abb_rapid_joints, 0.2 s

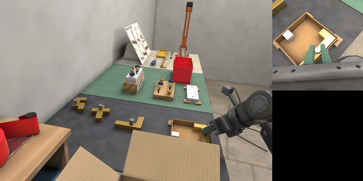R joints -38 38 125 -80 41 -25, 445 102 49, 48 -45 -75, -68 -73 0, 15. Torso joints 430. Base. Camera 584 705 450, 18 -89 -42, -97 -22 5
MoveAbsJ [-37.8,38.2,125.4,-80.4,41.1,-24.7], vmax, fine, tool0;
g_MoveTo 15.0;
Set_torso [430.0];
Set_base [0.0,0.0,0.0];

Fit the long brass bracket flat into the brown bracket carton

MoveAbsJ [-37.7,38.3,125.4,-80.7,41.0,-24.4], vmax, fine, tool0;
g_MoveTo 40.0;
